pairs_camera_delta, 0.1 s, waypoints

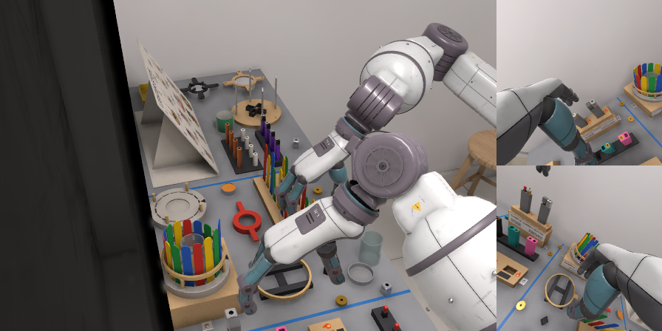R 137 86 1141, -1 79 61, -96 16 -22, 72, tips 21 12 153, 30 104 155, 6 104 154. L 68 182 823, 1 79 61, 96 -17 21, 119, tips 22 14 152, 30 -130 154, 6 -130 154. Base. Camera 975, -1 -79 -61

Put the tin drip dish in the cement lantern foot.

R: position x=+90 y=+37 z=+16 rotation rx=-0.2 ry=+0.4 rz=-0.8 grip=-1 thumb thumb_x=+0 thumb_y=+0 thumb_z=+0 index index_x=+0 index_y=+0 index_z=-1 | L: position x=+0 y=+0 z=+0 | base forward=+0 left=+0 turn_left=+0.0
